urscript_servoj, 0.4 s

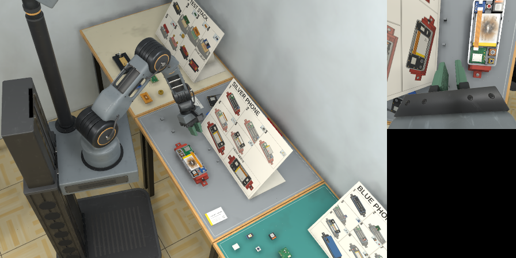R joints -30 50 110 -61 38 -33, 465 119 88, 27 -47 -84, -87 -49 -1, 18. Torso joints 563. Base. Camera 105 -932 1560, 19 58 -80, 97 -24 6
servoj([-0.5267, 0.8644, 1.9274, -1.0733, 0.6585, -0.5798])
rq_move(205)
set_torso([0.563])
set_base([0.000, 0.000, 0.0000])

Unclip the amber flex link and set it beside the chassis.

servoj([-0.3949, 0.8765, 2.0287, -1.1175, 0.6269, -0.4289])
set_base([0.000, 0.000, 0.0001])
